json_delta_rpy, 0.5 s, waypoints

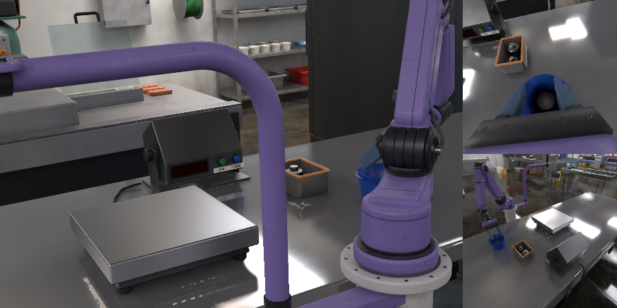R 385 -297 103, 77 3 -63, 3 -100 0, 56. Camera -648 597 521, 86 -43 -28, -46 -88 -6

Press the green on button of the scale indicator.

{"arm": {"position": {"x": 66.3, "y": 84.0, "z": 21.4}, "rotation": {"roll": 0.1, "pitch": -1.4, "yaw": -0.6}, "grip": 0.33}}
